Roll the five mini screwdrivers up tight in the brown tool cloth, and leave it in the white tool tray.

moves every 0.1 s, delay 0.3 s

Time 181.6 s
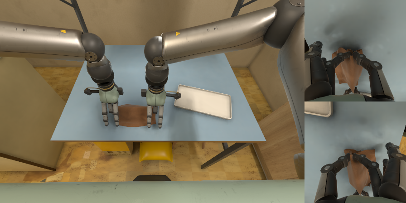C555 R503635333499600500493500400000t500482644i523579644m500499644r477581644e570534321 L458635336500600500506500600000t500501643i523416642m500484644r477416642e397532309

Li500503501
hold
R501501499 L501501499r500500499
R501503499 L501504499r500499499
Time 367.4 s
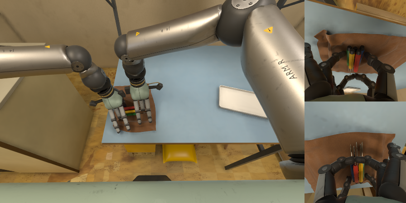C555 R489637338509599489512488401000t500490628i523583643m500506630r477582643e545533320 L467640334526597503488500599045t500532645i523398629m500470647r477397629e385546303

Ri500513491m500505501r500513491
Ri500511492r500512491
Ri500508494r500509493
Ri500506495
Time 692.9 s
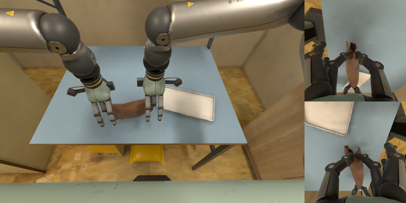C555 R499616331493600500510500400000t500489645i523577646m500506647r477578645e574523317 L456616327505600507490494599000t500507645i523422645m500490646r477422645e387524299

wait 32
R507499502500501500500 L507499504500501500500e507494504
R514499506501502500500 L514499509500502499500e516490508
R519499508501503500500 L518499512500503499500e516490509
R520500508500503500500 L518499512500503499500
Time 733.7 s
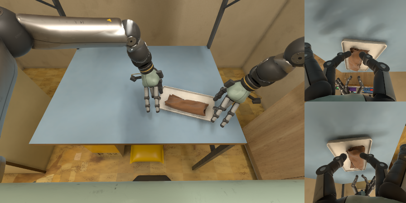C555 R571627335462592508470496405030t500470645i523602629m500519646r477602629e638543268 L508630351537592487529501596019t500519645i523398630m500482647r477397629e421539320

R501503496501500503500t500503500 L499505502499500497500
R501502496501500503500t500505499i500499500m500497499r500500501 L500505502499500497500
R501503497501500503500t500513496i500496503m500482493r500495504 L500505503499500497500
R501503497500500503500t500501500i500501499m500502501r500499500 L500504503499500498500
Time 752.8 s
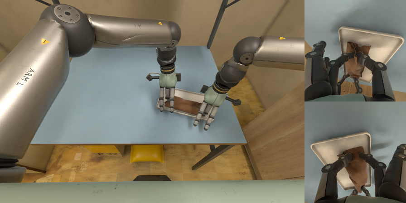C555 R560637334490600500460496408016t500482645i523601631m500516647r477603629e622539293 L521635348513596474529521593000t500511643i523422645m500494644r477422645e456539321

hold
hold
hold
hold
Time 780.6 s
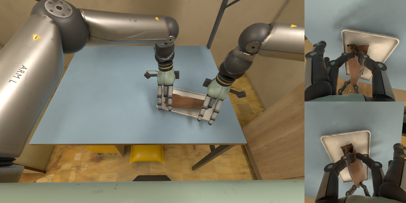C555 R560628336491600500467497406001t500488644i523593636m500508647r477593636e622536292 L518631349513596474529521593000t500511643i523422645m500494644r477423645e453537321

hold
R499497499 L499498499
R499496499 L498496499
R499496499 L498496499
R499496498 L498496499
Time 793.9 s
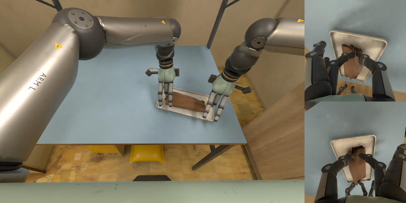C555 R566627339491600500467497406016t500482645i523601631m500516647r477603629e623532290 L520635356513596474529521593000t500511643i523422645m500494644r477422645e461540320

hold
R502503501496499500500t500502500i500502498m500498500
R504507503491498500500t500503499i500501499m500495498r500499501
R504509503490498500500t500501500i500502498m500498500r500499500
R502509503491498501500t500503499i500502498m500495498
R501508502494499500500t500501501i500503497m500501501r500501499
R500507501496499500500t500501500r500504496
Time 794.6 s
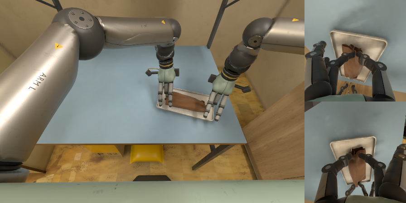C555 R567628340491599495468492406015t500483645i523601631m500515647r477603629e620533293 L520635356513596474529521593000t500511643i523422645m500494644r477422645e461540320

R499506501497500500500i500504496r500504496
R499506501497500500500
R499504501i500503497r500504497
hold
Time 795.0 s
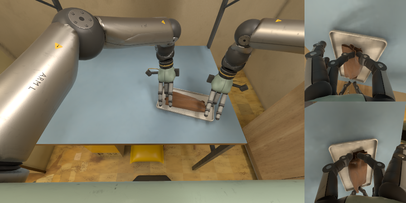C555 R568632341490598483471480406010t500485645i523600632m500512646r477600632e616534298 L520635355513596474529521593000t500511643i523422645m500494644r477422645e461540320

Rr500504497
Ri500503498r500501499
hold
R498501499500500499500i500503497
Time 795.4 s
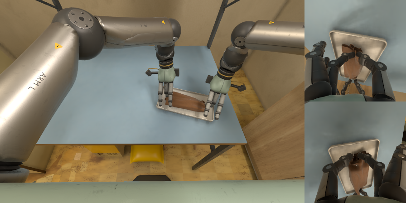C555 R568634342490597480471478407011t500485645i523600632m500513647r477601631e614535300 L520635355513596474529521593000t500511643i523422645m500494644r477422645e461540320

R498503499501500498500
R497504499
R497504499501499499500r500502498
R498504499
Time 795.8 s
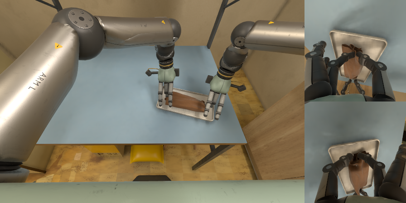C555 R568634342490597480471478407011t500485645i523602630m500513647r477601630e614535300 L520635356513596474529521593000t500511643i523422645m500494644r477422645e461540320

R499503499500500499500
R499502499
R499502499
R499502499
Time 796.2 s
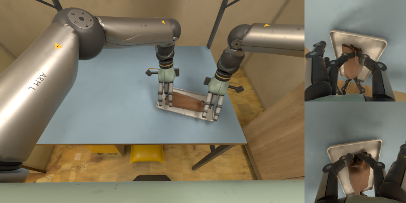C555 R567637342492598481471480407011t500485645i523603629m500513647r477601631e613536301 L520635355513596474529521593000t500511643i523422645m500494644r477422645e461540320

R499501499
R499499499
Rt500499501
hold
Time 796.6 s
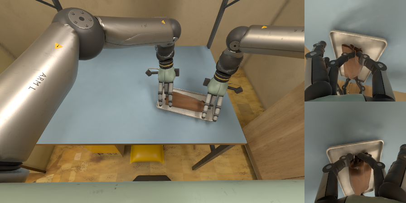C555 R567638342493598481471479407010t500485644i523603629m500513647r477601631e613537301 L520635355513596474529521593000t500511643i523422645m500494644r477422645e461540320

hold
Rt500498501
hold
R500499499t500497500m500502500
R502498499501500500500t500495500m500503500
R504498499502500500500t500495500
R504498499503500500500t500497500
R504497499503500499500t500499500
R504497499503500499500t500501500
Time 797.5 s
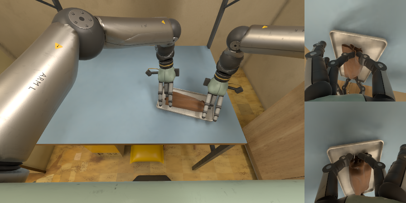C555 R567638342493598481471480407013t500484645i523603629m500515647r477601631e613537301 L520635355513596474529521593000t500511643i523422645m500494644r477422645e461540320

R503498501503500499500
R502499503504500499500
R502500504504500499500
R502500504504500499500
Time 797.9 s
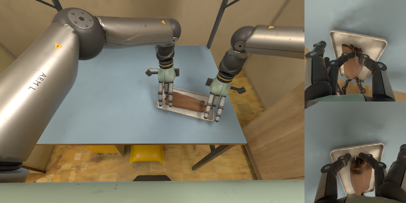C555 R570637342493599485470484406018t500481645i523603629m500516647r477601631e616536299 L520635355513596474529521593000t500511643i523422645m500494644r477422645e461540320

R501501502503500499500
R499501501503500498500
R499501500502500499500
hold
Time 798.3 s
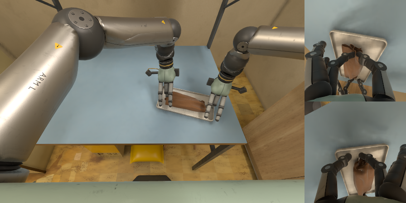C555 R571637344495599491470490405017t500482645i523603629m500516647r477601631e617536297 L520635355513596474529521593000t500511643i523422645m500494644r477422645e461540320

hold
hold
R498499499502500499500
R496499499505500498500
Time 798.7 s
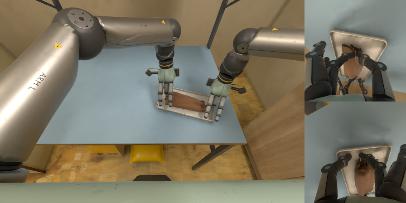C555 R571638345496600494470493405017t500482645i523603629m500516647r477601631e618537297 L520635355513596474529521593000t500511643i523422645m500494644r477422645e461540320

R495499500505500498500
R495498500
R495499501
R496499501
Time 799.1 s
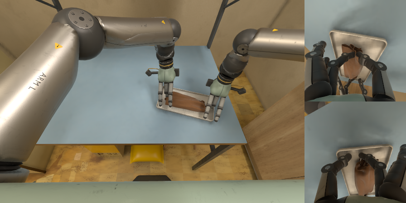C555 R571638345497600497470496405017t500482645i523603629m500516647r477601631e618537297 L520635355513596474529521593000t500511643i523422645m500494644r477422645e461540320

R496499501
R495499500
R495499500
R495498501
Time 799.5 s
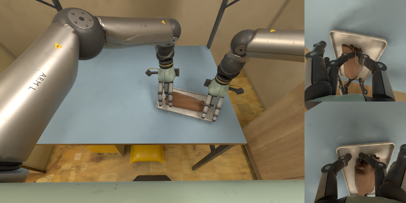C555 R569638346498600499470498405017t500482645i523603629m500516647r477601631e617537297 L520635356513596474529521593000t500511643i523422645m500494644r477422645e461540320

R495498501
R495499500
R497499500
hold
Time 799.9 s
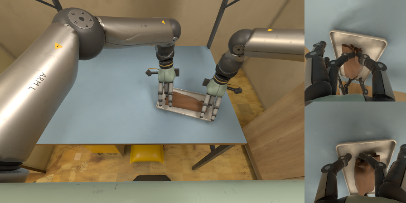C555 R567638347498600499470498405017t500482645i523603629m500516647r477601631e616537299 L520635355513596474529521593000t500511643i523422645m500494644r477422645e461540320

hold
hold
R499499499
hold
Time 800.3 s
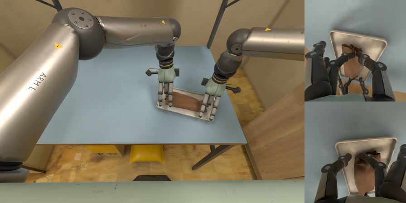C555 R566638347498600499470498405017t500482645i523603629m500516647r477601631e615537299 L520635355513596474529521593000t500511643i523422645m500494644r477422645e461540320

hold
hold
R498499499
R497499500
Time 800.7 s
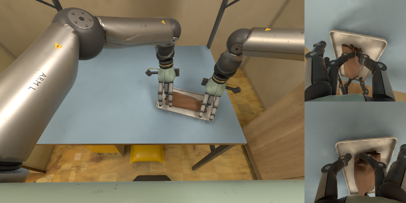C555 R566638347498600499470498405017t500482645i523603629m500516647r477601631e615537299 L520635355513596474529521593000t500511643i523422645m500494644r477422645e461540320

R496499500
R496499500
R496499500
R496499500
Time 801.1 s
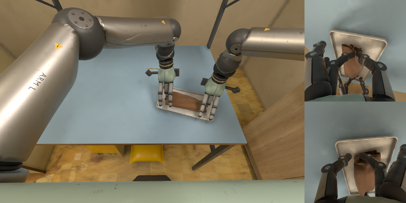C555 R566638347498600499470498405017t500482645i523603629m500516647r477601631e615537300 L520635355513596474529521593000t500511643i523422645m500494644r477422645e461540320

R497499500
hold
hold
hold
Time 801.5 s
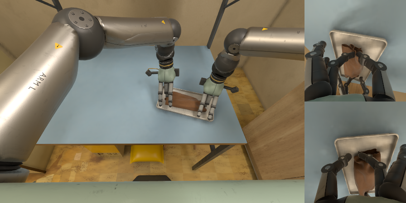C555 R564638348498600499470498405017t500482645i523603629m500516647r477601631e614537300 L520635355513596474529521593000t500511643i523422645m500494644r477422645e461540320

R503498497
R507497496
R510497495
R510497495
R507494495500500501500
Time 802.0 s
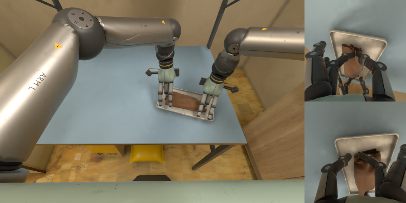C555 R565638347498600499470498405017t500482645i523603629m500516647r477601631e614537300 L520635355513596474529521593000t500511643i523422645m500494644r477422645e461540320

R505491495500500503500
R504488495500500504500
R504486495500500504500
R503484491501501505500
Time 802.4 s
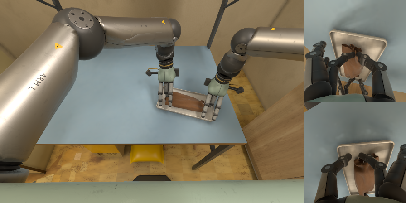C555 R569637346497600499470498405017t500482645i523603629m500516647r477601631e618536297 L520635355513596474529521593000t500511643i523422645m500494644r477422645e461540320

R502484488502501506500e516497480
R502485486502500507500
R501486486502500506500
R501491491501500504500
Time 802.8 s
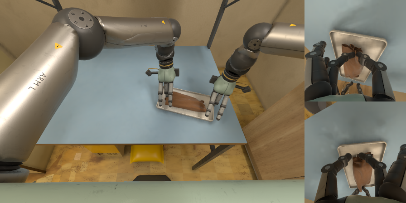C555 R571632344492600499470497405017t500482645i523603629m500516647r477601631e623536291 L520635355513596474529521593000t500511643i523422645m500494644r477422645e461540320

hold
R499499499
hold
hold
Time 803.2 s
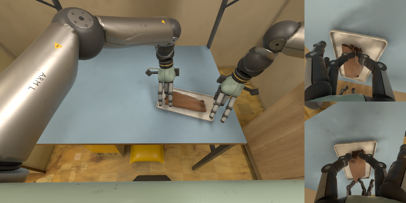C555 R572626339482598503470497405017t500482645i523603629m500516647r477601631e630535282 L520634356513596474529521593000t500511643i523422645m500494644r477422645e461540320

R494494499499500498500 L499500496t500478488i500499499m500530480r500499500
R489489500499500496500 L498501495t500487493i500491495m500520489r500491496
R487487501499500495500 L497501496t500500499i500486492m500501499r500486492
R487488501498500495500 Lt500508501i500481489m500490502r500479487
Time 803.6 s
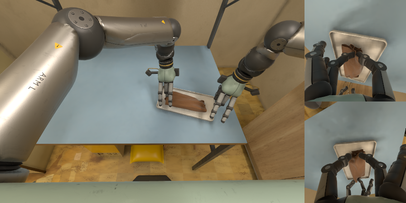C555 R572626338482598502470497405017t500482645i523603629m500516647r477601631e630535281 L520634356513596474529521593000t500511643i523422645m500494644r477422645e461540320

R488488501498500495500 Lt500508502i500484489m500488503r500482487
R489489500498499495500e483484515 Lt500509502i500488491m500487503
R492493500499499497500e487486510 Lt500504501i500494495m500494501
Re495495504 Li500497498m500499500
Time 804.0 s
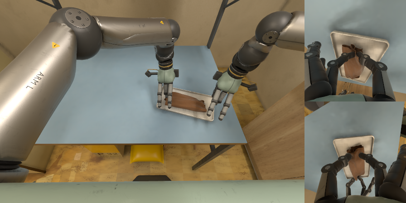C555 R567621339488599500470496405017t500482645i523603629m500516647r477601631e625531287 L519635355513596474529521593002t500512643i523410639m500492644r477410639e460540320

L497498499i500496496r500497498
L494496500
L492495501i500498498r500496496
L491494501r500498498
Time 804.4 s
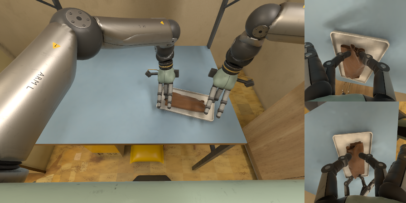C555 R564619340493600498470496405017t500482645i523603629m500516647r477601631e620527291 L520635355513596474529521593020t500519645i523400632m500482647r477401633e460540320

L491493501
L491491501
L489491501501500499500
L486491501501500496500
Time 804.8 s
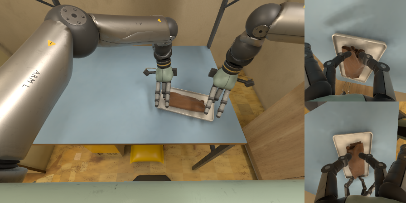C555 R564619340493600498470496405017t500482645i523603629m500516647r477601631e620527291 L517634355513596474529521593019t500519645i523398629m500483647r477398630e457539320

L480493501503499492500
L474494502505499487500
L472494502505498485500
L475494501505498486500
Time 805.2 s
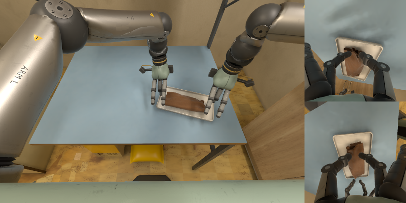C555 R564619340493600498470496405017t500482645i523603629m500516647r477601631e620527291 L512630356516596475530520593019t500519645i523397629m500483647r477398629e451537321

L485495500503499491500
R501499498
hold
hold
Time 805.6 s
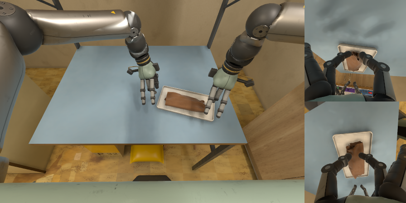C555 R564619340493600498470496405017t500482645i523603629m500516647r477601631e621527291 L503628358535592482530507595019t500519645i523397629m500483647r477398629e424538321

hold
hold
R498499499
R498499499
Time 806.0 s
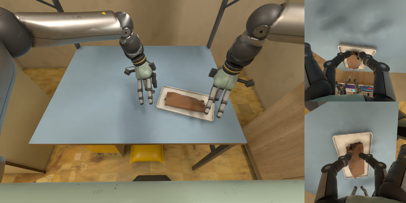C555 R564619339493600498470496405017t500482645i523603629m500516647r477601631e621527291 L501627358537591483530505595019t500519645i523397629m500483647r477398629e420539320

hold
hold
Rm500501500
Rt500492503i500496503m500509502r500499501
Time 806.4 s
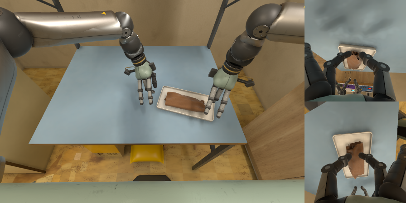C555 R564619339493600498470496405017t500482645i523603629m500516647r477601631e621527291 L501627358537591483530506595019t500519645i523397629m500483647r477398629e421539320

Rt500477505i500487510m500527505r500492506
Rt500455504i500478515m500538504r500481513
Rt500449498i500476514m500549498r500476514
Rt500459495i500481510m500536495r500480510
Rt500477494
Rt500489496i500496502
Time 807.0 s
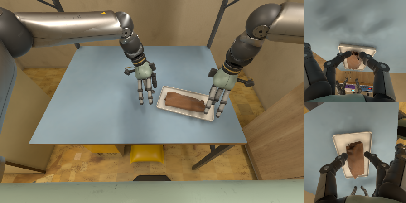C555 R564619339493600498470496405042t500471648i523596634m500531651r477597634e621527291 L501627358537591483530506595019t500519645i523397629m500483647r477398629e421539320

hold
R498499500t500499499i500498500m500499499r500498500
R491500502500500499500t500504499i500494500m500495500r500494500
R483501504t500507500i500491500m500492500r500492500
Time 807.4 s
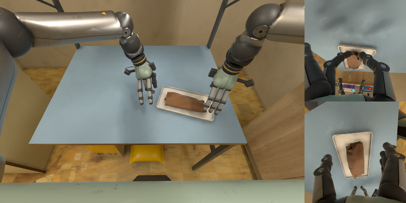C555 R564619339493600498470496405126t500427646i523574646m500573647r477574646e621527291 L501627358537591483530506595019t500519645i523397629m500483647r477398629e421539320

R479501506499500498500t500510500i500490500m500490500r500490500
R478501507t500510500i500490500m500490500r500490500
R479501506499500499500t500509500i500490500m500489500r500489500
R480501506499500499500t500507500i500489500m500489500r500489500
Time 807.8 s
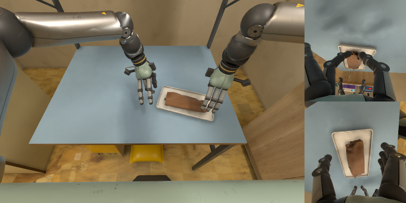C555 R561619341493600498470496405121t500429645i523568647m500568647r477568647e618527294 L501627358537591483530506595019t500519645i523397629m500483647r477398629e421539320

R481502505499500498500t500506500i500489500m500489500r500488500
R482502505t500506500i500489500m500489500r500488500
R484503505t500507499i500489500m500489500r500488500
R486504504t500508499i500496500m500496500r500495500
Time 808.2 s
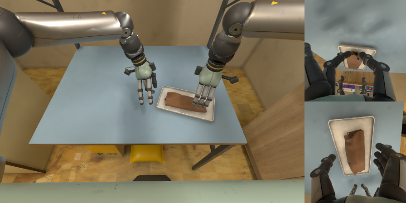C555 R552620344496600496470495405098t500440646i523556647m500555647r477556647e609526301 L501627358537591483530506595019t500519645i523397629m500483647r477398629e421539320

R488504503500500499500t500509499i500496500m500496500r500495500
R488504503t500509500i500496500m500497500
R488504503t500499500i500499500m500499500r500499500e486500508
R489505503t500501500i500498500m500497500r500497500
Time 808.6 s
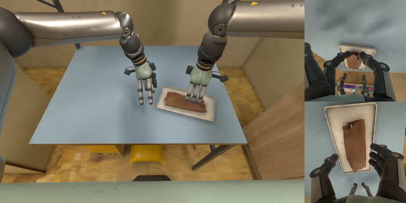C555 R545622346497600495470495405079t500447645i523544647m500544647r477543647e603527306 L501627358537591483530506595019t500519645i523397629m500483647r477398629e421539320

R491505503500500499500m500499500r500499500
R492506502t500505500i500498500
R494506501t500506500m500499500
R496506500
